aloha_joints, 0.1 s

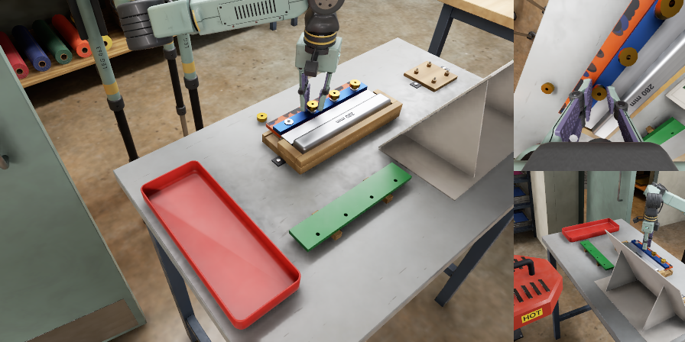R joints 15 114 -85 74 -68 101 106, 746 242 72, 0 0 -100, 70 72 0, 24. Torso joints 567. Base. Camera 1336 -186 603, -62 30 -73, 45 89 -1
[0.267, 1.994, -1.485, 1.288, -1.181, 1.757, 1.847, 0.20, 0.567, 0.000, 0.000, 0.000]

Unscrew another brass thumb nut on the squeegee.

[0.261, 1.959, -1.442, 1.285, -1.223, 1.791, 1.361, 0.12, 0.567, 0.000, 0.000, 0.000]
